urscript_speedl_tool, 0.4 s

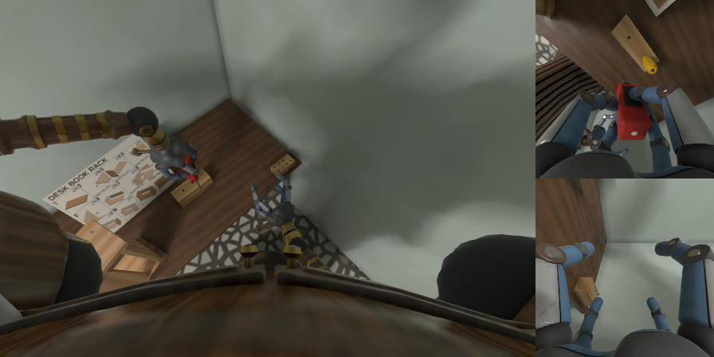R 0 907 378, -42 0 91, 64 -71 30, 144, tips 0 -82 179, 81 0 179, 0 82 179, -82 1 179. L -316 777 399, 11 99 -2, -71 9 69, 30, tips 0 25 175, 11 -16 170, -24 -25 175, -34 15 179. Base. Camera 1076, 0 91 42, 100 0 0

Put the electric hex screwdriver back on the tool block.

speedl(in_tool([0.000, 0.000, 0.000, 0.00, 0.00, 0.00]), a=5) # right
rq_move(67) # right
set_thumb([0.000, 0.000, 0.000]) # right
set_index([0.000, 0.000, 0.000]) # right
set_middle([0.000, 0.000, 0.000]) # right
set_ring([0.000, 0.000, 0.000]) # right
speedl(in_tool([0.144, 0.147, 0.021, -0.31, -0.16, 0.03]), a=5) # left
rq_move(236) # left
set_thumb([0.000, 0.000, 0.000]) # left
set_index([0.001, 0.003, 0.003]) # left
set_middle([-0.002, 0.000, 0.000]) # left
set_ring([0.000, 0.000, 0.000]) # left
set_base([0.000, 0.000, 0.000])
